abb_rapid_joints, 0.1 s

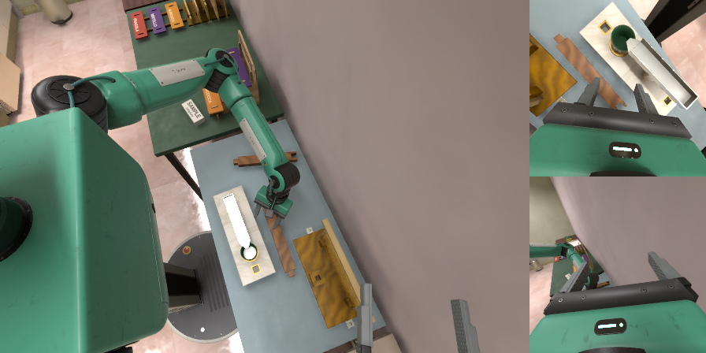R joints 15 65 -2 128 -63 37 -35, 508 -234 591, 47 88 -7, 88 -48 1, 110. L joints 60 33 -99 106 -94 66 -69, 377 59 135, -38 -25 -89, -65 76 7, 64. Torso joints 828. Camera 339 -165 984, 9 41 -91, 95 -32 -5
T_ROB_R: MoveAbsJ [15.2,64.7,-1.6,128.2,-62.7,37.2,-34.9], vmax, fine, tool0;
T_ROB_R: g_MoveTo 110.0;
T_ROB_L: MoveAbsJ [60.4,33.3,-98.9,105.6,-94.3,65.9,-69.4], vmax, fine, tool0;
T_ROB_L: g_MoveTo 64.5;
Set_torso [828.0];

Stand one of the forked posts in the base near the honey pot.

T_ROB_L: MoveAbsJ [58.3,34.6,-98.3,105.7,-98.5,61.3,-61.6], vmax, fine, tool0;
